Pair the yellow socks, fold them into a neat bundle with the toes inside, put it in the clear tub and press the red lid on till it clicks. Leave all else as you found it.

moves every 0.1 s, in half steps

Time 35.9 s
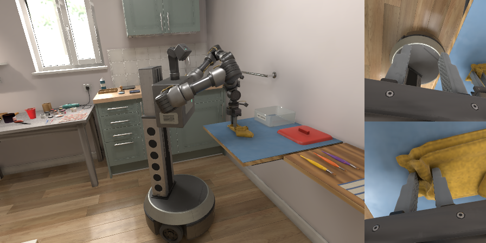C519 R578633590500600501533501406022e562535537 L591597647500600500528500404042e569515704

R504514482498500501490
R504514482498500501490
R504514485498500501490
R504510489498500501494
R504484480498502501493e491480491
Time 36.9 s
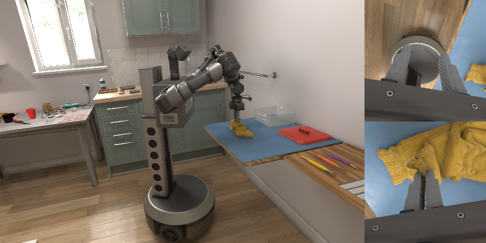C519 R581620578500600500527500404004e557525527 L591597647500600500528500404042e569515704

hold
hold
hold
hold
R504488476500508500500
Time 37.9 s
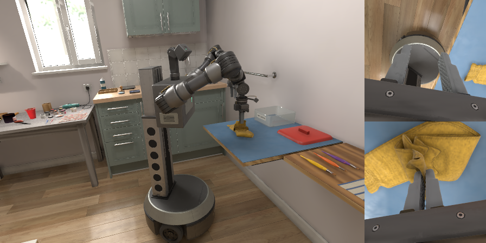C519 R584619559500600500511500401004e554524512 L591597647500600500528500404042e569515704

R507548452500512500500e505526466
R506546468500508500507
R503530479 L498500501
R500512482499502498518
R500504482
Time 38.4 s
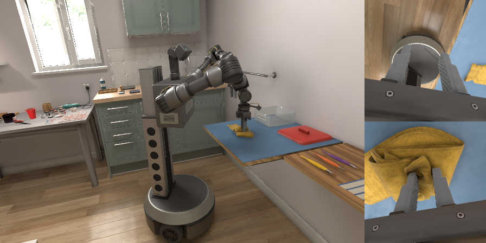C519 R585627552500600500505500400022e555529505 L591597647500600500528500404042e569515704

R501502479
R500502464
R499502449
R499500440
R500490442
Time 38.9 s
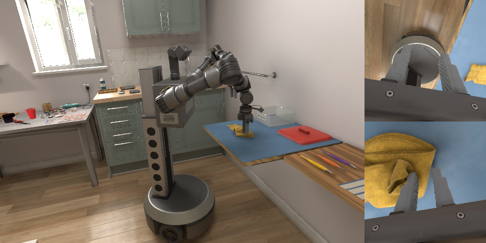C519 R585627542500600500505500400022e552530497 L591597647500600500528500404042e569515704

R502456459
R500428487500498500504
R498432541500492500500e488452533
R497458587498486501506
R497480614498484501500
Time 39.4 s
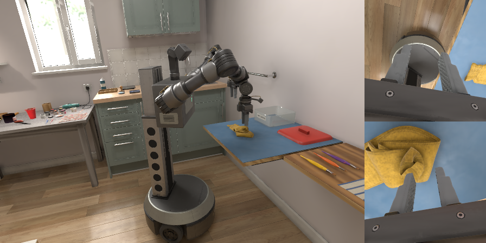C519 R585614548500600500512500401030e548521500 L591597647500600500528500404042e569515704

R496490616500484500504
R496494616500484500500
R496492616500484500504
R495492619500484500500e513496601
R496492616502484499503e506496600
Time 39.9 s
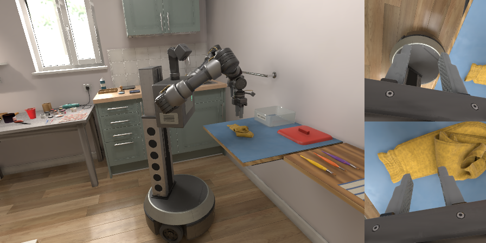C519 R584612578500600499526499403041e554520525 L591597647500600500528500404042e569515704

R496494607502486499500
R496494594503488501500
R497496557
R499498521500496500500
hold
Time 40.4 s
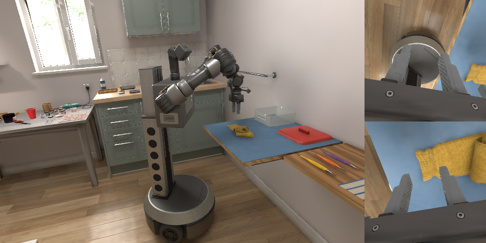C519 R583611594500600500533500406041e554521542 L591597647500600500528500404042e569515704

hold
hold
hold
R493524495500502500500
R484550490500502500495
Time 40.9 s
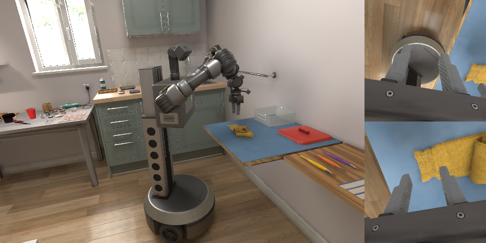C519 R583613594500600500533500406041e555521541 L591597647500600500528500404042e569515704

R479570486
R479576484
R482568487500502500500
R487554493
R494544496
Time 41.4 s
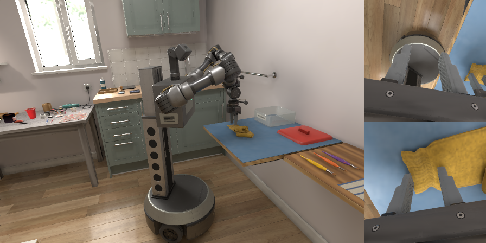C519 R578631591500600500532500405036e560532538 L591597647500600500528500404042e569515704

R496538497500500500490
R500522496
R502512490500500500490
R503512487500500500490
R504512485498500501490
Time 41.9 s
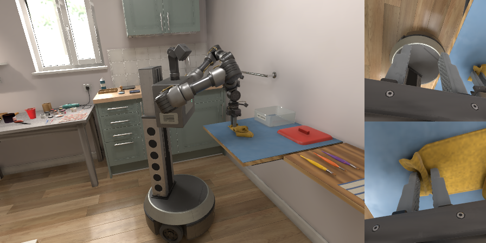C519 R578633590500600501532501405017e562535537 L591597647500600500528500404042e569515704

R504512487498500501491
R504512485498500501492
R504512487
R504512487
R504512489
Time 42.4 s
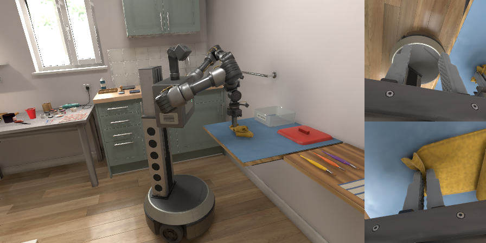C519 R579633588500600501532501405006e562535535 L591597647500600500528500404042e569515704

R504506489
R505482479497502499500e491478491
R507452470497504499495e481458476
R509430460500508500500e477448462
R508432458500508500500
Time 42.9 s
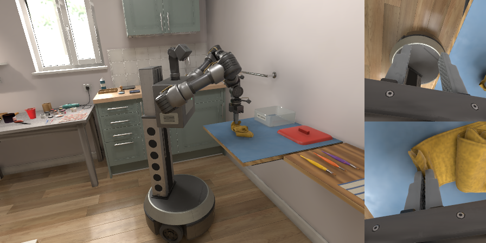C519 R581624581500600500528500404003e559528530 L591597647500600500528500404042e569515704

R506456472500506500500
hold
hold
hold
R499500498
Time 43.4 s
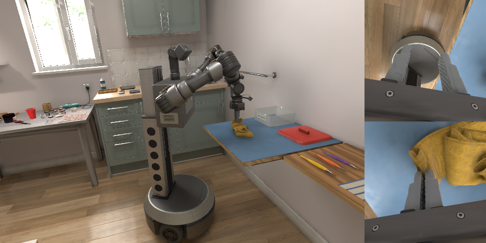C519 R581620579500600500527500404003e557524527 L591597647500600500528500404042e569515704

hold
hold
hold
R506488477500506500500
R512478449500510500500
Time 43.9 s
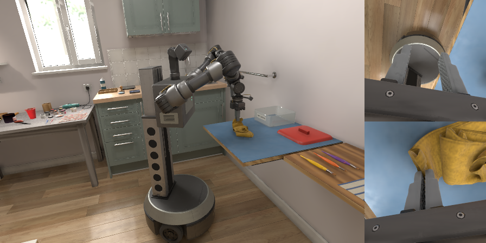C519 R581619577500600500525500403003e556524526 L591597647500600500528500404042e569515704

R517480427500514500500
R519494417500516500500
R519516421500516500500
R516536434500514500500
R509548455498510501500
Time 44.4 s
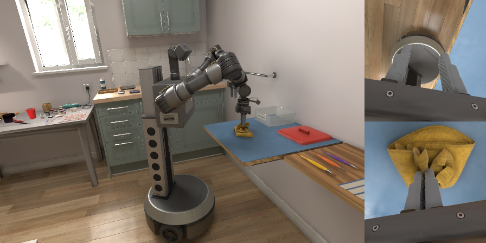C519 R586620558500600500513500401003e554525510 L591597647500600500528500404042e569515704

R508544471500508500510
R504530480500504500507
R501512484499502498517
R499504485
R500502482500500500506e494494492
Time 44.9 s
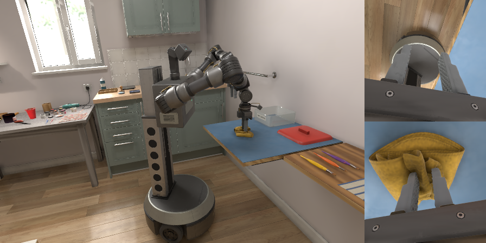C519 R587627552500600500509500400022e555530506 L591597647500600500528500404042e569515704

R499504471
R500502460
R499502449
R501498444
R500478451
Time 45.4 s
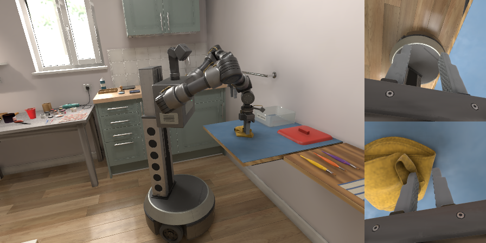C519 R587627542500600500509500400022e552529499 L591597647500600500528500404042e569515704

R501456462500502500507
R499438480499512498500
R497436499500528500524
R498450510500552500500
R499468512498574501520e496488509
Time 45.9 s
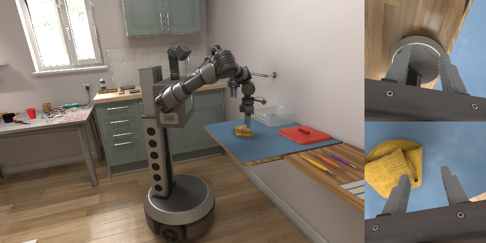C519 R587614538500600501489501401046e546522495 L591597647500600500528500404042e569515704

R500480513498584501500e500494509
R498482514500586500519e504498507
R497480517500586500500e504500504
R497482517501586502519e504502507
R498482519501586502500
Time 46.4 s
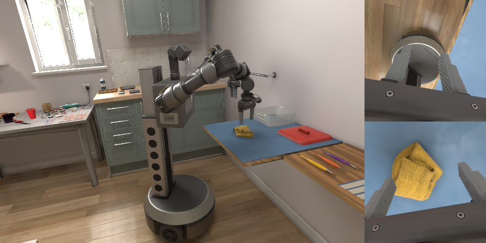C519 R586609542500600500419500441096e547522497 L591597647500600500528500404042e569515704

R498482519500584500517e502494513
R497482517500580500500e500490513
R496484515500570500500e498486514
R498490510500544500500e498490510
Re498492505
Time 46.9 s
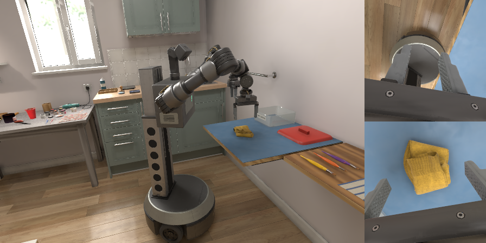C519 R586605546500600500400500492110e547519500 L591597647500600500528500404042e569515704

hold
hold
hold
R500526518
R499556538
R500578549
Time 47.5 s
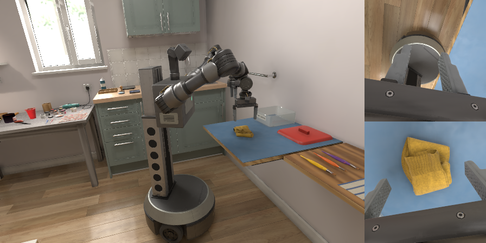C519 R586610549500600500400500492110e550522502 L591597647500600500528500404042e569515704

R500582545
R499578530
R497570517
R499564507e520540508
R501558502e515536504
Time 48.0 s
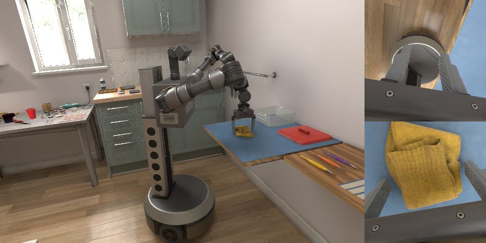C519 R586630557500600500400500492110e558535507 L591597647500600500528500404042e569515704

R500538500e510524502
hold
R499504498501500502460
R499504498501500502460
R499504498499500503460
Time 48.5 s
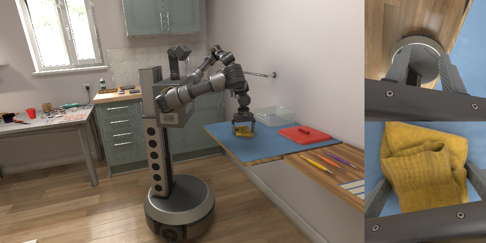C519 R586634557501600500400501492107e559538507 L591597647500600500528500404042e569515704

R497504499499500503460
R497504499499500503490
R496504497499500503490
R496504497499500503490
R496504497499500503490
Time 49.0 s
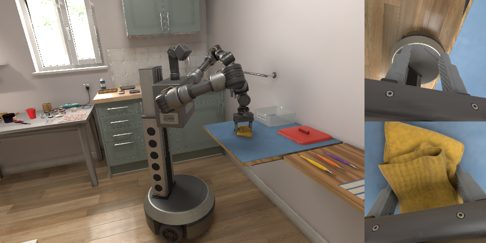C519 R586634557501600500400501492074e559538507 L591597647500600500528500404042e569515704

R499504498501500502490
R499504498501500502490
R499504498499500503490
R499504498499500503490
R497504499499500503490
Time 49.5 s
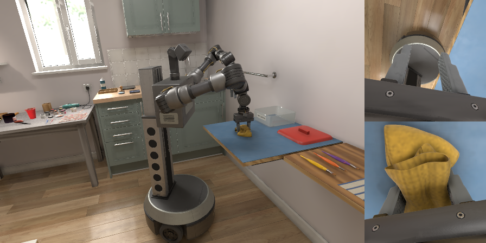C519 R586634557501600500400501492050e559538508 L591597647500600500528500404042e569515704

R497504499501500502490
R499504498501500502490
R499504498501500502490
R499504498499500503490
R499504498499500503490
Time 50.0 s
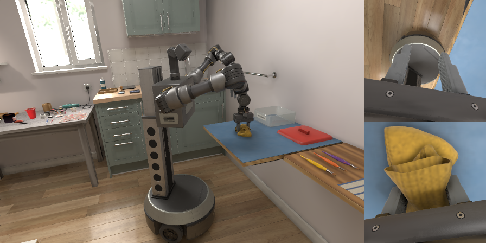C519 R586634557501600500400501492046e559538507 L591597647500600500528500404042e569515704

R499504498501500502490
R499504498501500502490
R499504498501500502490
R499504498498500501490
R499504498498500501490
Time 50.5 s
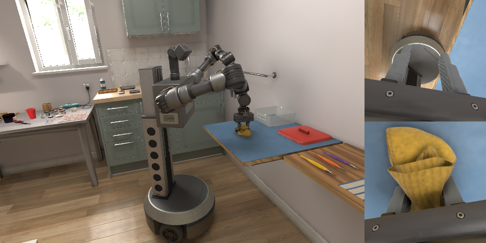C519 R586634557501600501400501492037e559538507 L591597647500600500528500404042e569515704

R499504498499500503490
R499504498501500502500
hold
R497504499500500500490
R497504499501500502490
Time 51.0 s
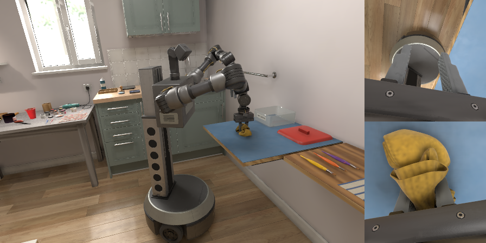C519 R586634557501600500400501492022e559538507 L591597647500600500528500404042e569515704

R499506498499500503493
R499506498
R499500498
R499478498500500500500
R499452498
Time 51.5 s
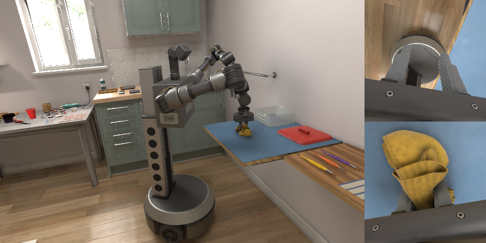C519 R586632557500600500400500492019e559537507 L591597647500600500528500404042e569515704

R499428498
R498418501e473442500
R500416500
R501418502
R500424500
